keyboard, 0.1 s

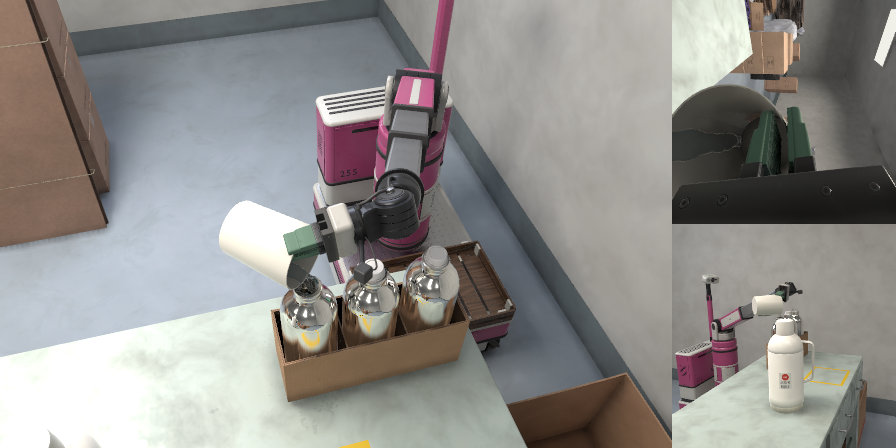R -69 759 637, -95 15 -27, -10 -98 -18, 11. Camera 1997, 0 74 67, 100 0 0

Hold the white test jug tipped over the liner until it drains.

> d1 s1 x11
